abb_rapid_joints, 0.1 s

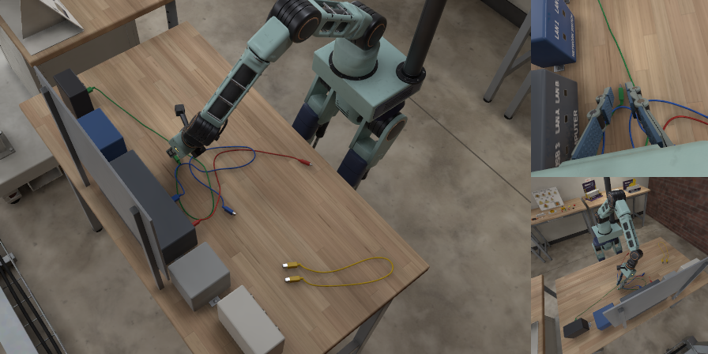R joints -8 48 -8 88 145 -47 -69, 602 -117 66, 6 -52 -85, -99 -13 1, 26. Torso joints 405. Base. Camera 1011 785 1451, -34 -41 -85, -79 61 3
MoveAbsJ [-8.5,48.3,-8.2,88.4,144.8,-47.4,-69.1], vmax, fine, tool0;
g_MoveTo 26.0;
Set_torso [404.7];
Set_base [0.0,0.0,0.0];

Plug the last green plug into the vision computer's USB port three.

MoveAbsJ [-8.2,48.7,-7.9,87.8,145.2,-47.8,-69.0], vmax, fine, tool0;
